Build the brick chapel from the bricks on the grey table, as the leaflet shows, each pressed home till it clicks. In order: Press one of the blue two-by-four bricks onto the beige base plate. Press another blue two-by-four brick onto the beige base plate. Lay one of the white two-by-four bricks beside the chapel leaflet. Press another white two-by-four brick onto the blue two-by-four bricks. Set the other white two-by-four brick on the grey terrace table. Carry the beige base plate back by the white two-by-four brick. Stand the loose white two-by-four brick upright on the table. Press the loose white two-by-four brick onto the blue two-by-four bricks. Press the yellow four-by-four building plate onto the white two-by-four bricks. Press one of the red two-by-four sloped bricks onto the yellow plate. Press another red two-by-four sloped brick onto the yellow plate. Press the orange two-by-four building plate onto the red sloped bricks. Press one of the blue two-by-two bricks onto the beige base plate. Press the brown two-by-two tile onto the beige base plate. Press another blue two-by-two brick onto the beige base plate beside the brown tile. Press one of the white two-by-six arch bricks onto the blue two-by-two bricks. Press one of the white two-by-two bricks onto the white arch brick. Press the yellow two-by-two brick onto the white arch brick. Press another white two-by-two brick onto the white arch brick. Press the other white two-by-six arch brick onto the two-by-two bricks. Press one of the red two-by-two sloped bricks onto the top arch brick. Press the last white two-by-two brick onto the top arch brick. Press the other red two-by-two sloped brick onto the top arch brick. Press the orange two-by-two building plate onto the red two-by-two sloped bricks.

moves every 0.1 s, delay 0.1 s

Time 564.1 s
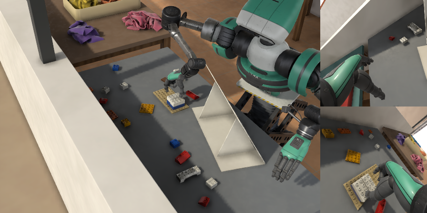C539 R520780621500600500417500555039t515510624i515585626m506543574r490540566l479539560e517715685 L616763485501600500572499570096t515512623i521394624m504394625r487393622l472396602e703755526

Rt500503500i500496500
Rt500503500
Rt500503500i500496500
Rt500503500i500495500
Rt500504500i500495500
Rt500504500i500494500
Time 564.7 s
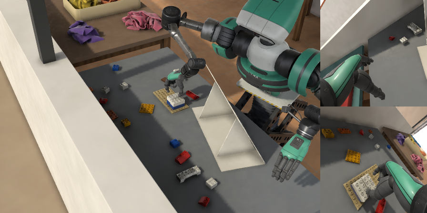C539 R520780621500600500417500555031t515515624i515579626m506543574r490540566l479539560e517715685 L616763485501600500572499570096t515512623i521394624m504394625r487393622l472396602e703755526

Rt500504500i500494500
Rt500504500i500493500
Rt500504500i500493500
Rt500504500i500493500
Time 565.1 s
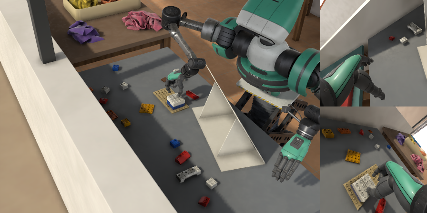C539 R520780621500600500417500555023t515520624i515572626m506543574r490540566l479539560e517715685 L616763485501600500572499570096t515512623i521394624m504394625r487393622l472396602e703755526

Rt500504500i500493500
Rt500505500i500493500
Rt500505500i500493500
Rt500505500i501493500
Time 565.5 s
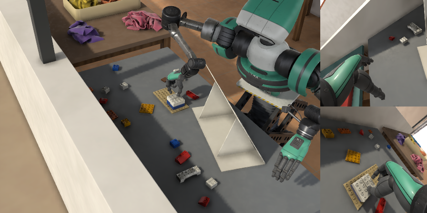C539 R520780621500600500417500555014t515524625i515563626m506543574r490540566l479539560e517715685 L616763485501600500572499570096t515512623i521394624m504394625r487393622l472396602e703755526

Rt500505500i501493500
Rt500505500i501493500
Rt500505500i501493499
Rt500505500
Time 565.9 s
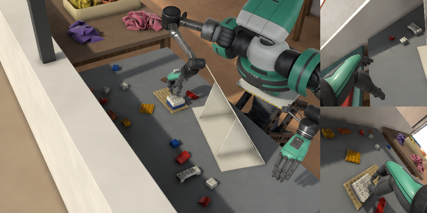C539 R520780621500600500417500555004t515530625i516555626m506543574r490540566l479539560e517715685 L616763485501600500572499570096t515512623i521394624m504394625r487393622l472396602e703755526

Rt500506500
Rt500506500i500499500
Rt500506500
Rt500506500
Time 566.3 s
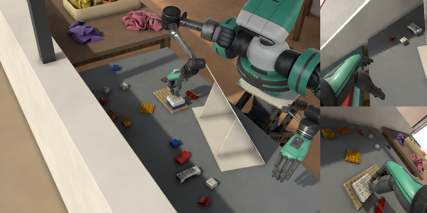C539 R520780621500600500417500555000t515537625i517551625m506543574r490540566l479539560e517715685 L616763485501600500572499570096t515512623i521394624m504394625r487393622l472396602e703755526

Rt500505499i500496499
Rt501507498i501494498m500500497r500500497l500500497
Rt500505498i500495499
Ri501495498m500500497r500500497
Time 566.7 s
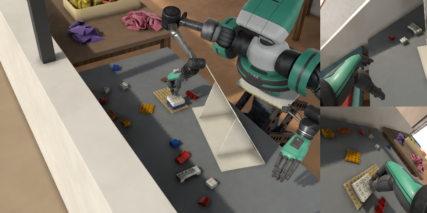C539 R520780621500600500417500555000t515540625i517551625m506544574r490540566l479539559e517715685 L616763485501600500572499570096t515512623i521394624m504394625r487393622l472396602e703755526

Rm500500497r500501498l500500498
R500500500500505500500t500504499i500499500m500500498
R500500500500511500500t501503499i500503501m501500500r499500500l501500500
R500499500500518500500t500494501i499512503m500500502r500500501l500500501
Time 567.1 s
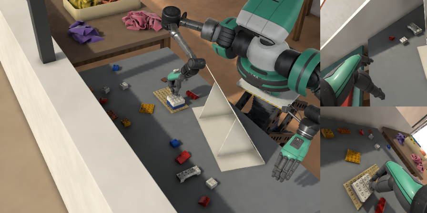C539 R520780621500600500418500557000t515538625i517549625m506544569r490541562l479540556e517715685 L616763485501600500572499570096t515512623i521394624m504394625r487393622l472396602e703755526

R501499500500524500500t500476501i498529503m500500504r500500502l500500502
R501499501501529500500t500465500i498539500m500500504r500500502l500499502e495494481
R500499501501532500500t500470498m500500503r500500502l501499502
R500499501500534501500t500483498r500500502l500500502
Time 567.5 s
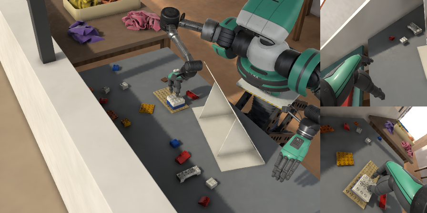C539 R520779621500600500440500580024t515519626i515573629m506543573r490541564l478539558e515713679 L616763485501600500572499570096t515512623i521394624m504394625r487393622l472396602e703755526

R500499500500534500500r500500502
R500499500500534500500i500502499
R500499501500534500500
R501500501500534500500e500500500
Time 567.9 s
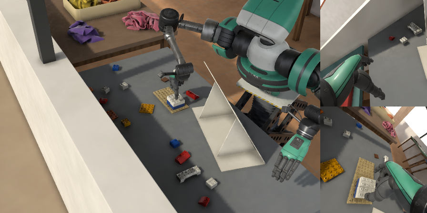C539 R520778621500600500484500599050t515502624i515591626m506543574r490541566l478539560e514713675 L616763485501600500572499570096t515512623i521394624m504394625r487393622l472396602e703754527

R500501501500533500500
R500501501500533500500
R500501501500533500500
R501501501500534500500
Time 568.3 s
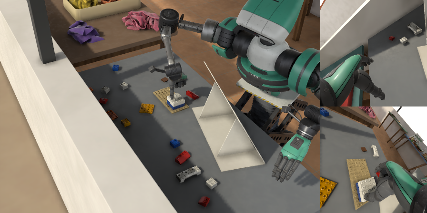C539 R520778621500600500531500595050t515502624i515591625m506543574r490541566l478539560e514714676 L616763485501600500572499570096t515512623i521394624m504394625r487393622l472396602e703755527

R501501501500533500500
R500502500500531500500
R500502500500527500500e504501513
R500502501500521500500
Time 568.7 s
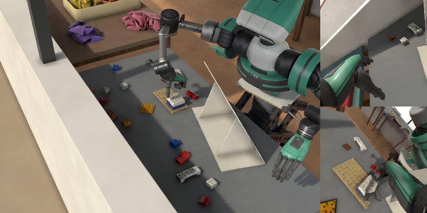C539 R520779621500600500571500571050t515502624i515591625m506543574r490541566l478539560e515716681 L616763485501600500572499570096t515512623i521394624m504394625r487393622l472396602e703755527

R500501501499516500500
R501501501500511500500
R501500500500506500500
R500501500
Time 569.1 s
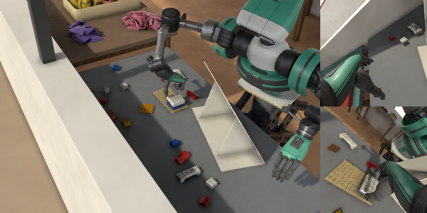C539 R521779622500600500586500551050t515502624i515591625m506543574r490541566l478539560e516717685 L616763485501600500572499570096t515512623i521394624m504394625r487393622l472396602e703755527

hold
R500501500500500500500
hold
R500501500
R500506499
R500511499
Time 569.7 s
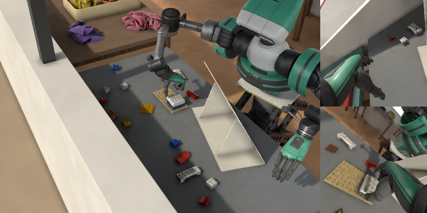C539 R521779621500600500587500549050t515502624i515591625m506543574r490541566l478539560e516717685 L616763485501600500572499570096t515512623i521394624m504394625r487393622l472396602e703755527

R500514499
R499514499t500503500i500497500
R500512500t500505500i500495500
R500508500i500495500
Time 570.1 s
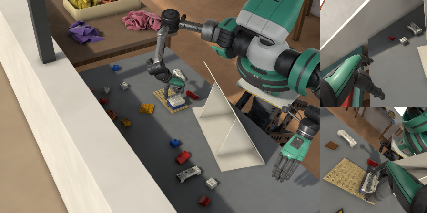C539 R520784621500600500587500549050t515502624i515591625m506543574r490541566l478539560e516718684 L616763485501600500572499570096t515512623i521394624m504394625r487393622l472396602e703755527

Rt500505500i500495500
Rt500504500i500495500
Rt500504500i500495500
Rt501500500i500499500
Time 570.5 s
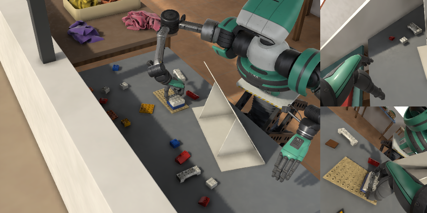C539 R520786621500600500587500549041t515508624i515584625m506543574r490541566l478539560e515719683 L616763485501600500572499570096t515512623i521394624m504394625r487393622l472396602e703754527

Rt501513499i501487499m500500498r500500498l501500499
Rt502526497i503474497m500500497r500500497l501500497
Rt502536493i503465492m500500497
Rm500500497r500500497
Rt502537492i503465491m500500497r500500497l501500498
Rm500500497l501501498
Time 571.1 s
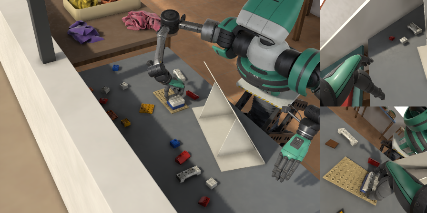C539 R520786621500600500587500549038t515510624i514582625m506544571r490541563l479539557e516719683 L616763485501600500572499570096t515512623i521394624m504394625r487393622l472396602e703754527

R501501499500499500500m500500497r500500497l501501498
R500501499m500500497r500500497l500500498
R499501499
R500501500t502536492m500500497r500501497l500500498
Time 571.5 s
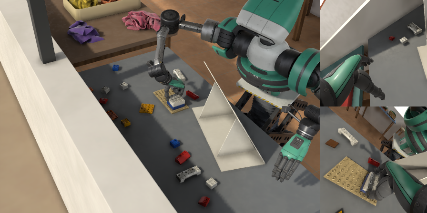C539 R520786621500600500587500550038t515510624i513582625m506544567r490541560l479540554e515718683 L616763485501600500572499570096t515512623i521394624m504394625r487393622l472396602e703754527

R503502501
R501502501
R498502500t501536492m500501498r499501499l500501499
R499502500
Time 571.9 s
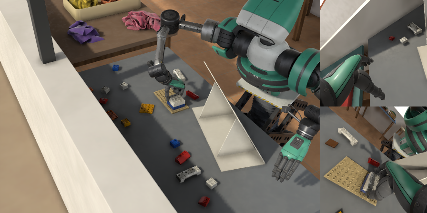C539 R521786621500600500587500550038t515510624i513582625m506544564r491541557l479540552e515719683 L616763485501600500572499570096t515512623i521394624m504394625r487393622l472396602e703754527

R501502501
Rr500501499l500501499
R500502500
hold
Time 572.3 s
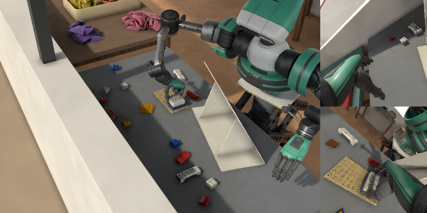C539 R520786621500600500587500550038t514510624i513582625m506545563r490543556l478542551e515719683 L616763485501600500572499570096t515512623i521394624m504394625r487393622l472396602e703754527

hold
R500505500
R500507500
R500509501
R499510501
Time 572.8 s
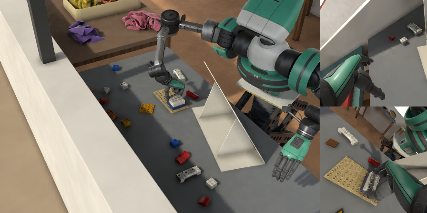C539 R521786621500600500587500550038t514510624i513582625m506545563r490543556l478542551e515719683 L616762485501600500572499570096t515512623i521394624m504394625r487393622l472396602e703754527

R499510500
R499510500t503536492
hold
hold
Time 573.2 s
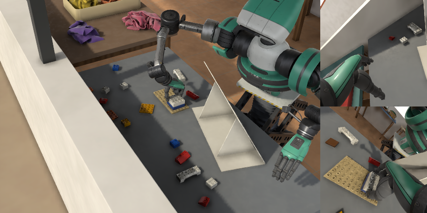C539 R520787621500600500587500550038t514510624i513582625m506545563r490543556l478542551e515719683 L616763485501600500572499570096t515512623i521394624m504394625r487393622l472396602e703755527

R500510501
R499511501
R499512501
hold
R499512500
hold
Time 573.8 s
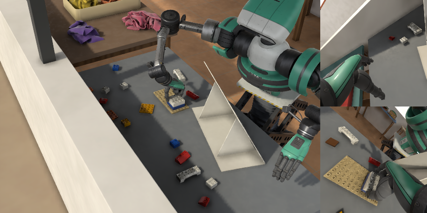C539 R521787621500600500586500550038t515510624i513582625m506545563r490543556l478542551e515719683 L616763485501600500572499570096t515512623i521394624m504394625r487393622l472396602e703754527

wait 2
R500507501500500500500t501519498i503482498
R500503501t499500500i500499500
R500502501t500499500i500501500
R500501500t500499500i500502500
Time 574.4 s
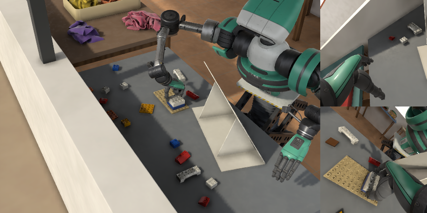C539 R521787621500600500586500550040t515509624i513583625m506545563r490543556l478542551e515719683 L616763485501600501572499570096t515512623i521394624m504394625r487393622l472396602e703755527

Rt500499500i500502500
R500500500t500498500i500502500
Rt500493500i500507500m500499504r500500503l500499503
Rt500495500i501505500m500498507r500499504
Rt500498500m500499509r500498507l501498506
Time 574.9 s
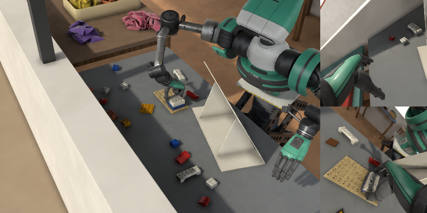C539 R521787621500600500586500550048t515504624i513589625m506544565r490542557l478541552e515719683 L616762485501600500572499570096t515512623i521394624m504394625r487393622l472396602e703754526

Ri502500500
Rm500501504r500499502l500499501
Rt500499501i500502501r500499500l500499500
Rt500494501i500507501r500499501l500499500
Rt500489500i500512500m500500501l501500501
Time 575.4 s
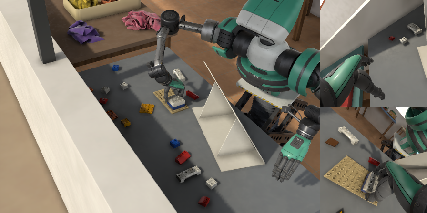C539 R520787621500600500586500550049t515503624i515591625m506544573r490540563l478539556e515719683 L616762485501600500572499570096t515512623i521394624m504394625r487393622l472396602e703754526

Rt501487498i501512498r500500502l501500502
Rm500500501r500500502
Rl500500502
Rr500500501
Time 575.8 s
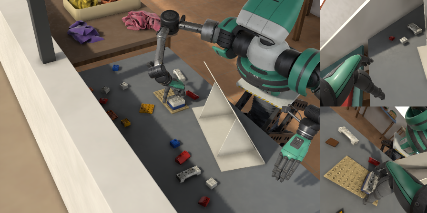C539 R520787621500600500586500550069t515490624i515604624m506544574r490540565l479539558e515719683 L616763485501600500572499570096t515512623i521394624m504394625r487393622l472396602e703754526

Ri500501500
hold
hold
R498491500500501500500
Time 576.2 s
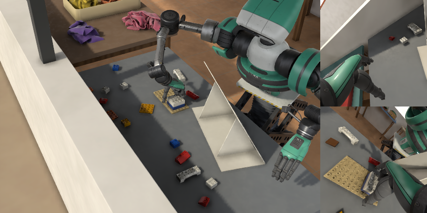C539 R520787621500600500586500550072t516488623i515606624m506544574r490540566l479539559e515719683 L616763485501600500572499570096t515512623i521394624m504394625r487393622l472396602e703754527

R494481498500504500500t500508501i500497501
R480476494500512500500t500513502i500492502e500492499
R465479489500520500500t500515500i500489502e499492495
R450485484500528500500t500513494i500488501e496493487
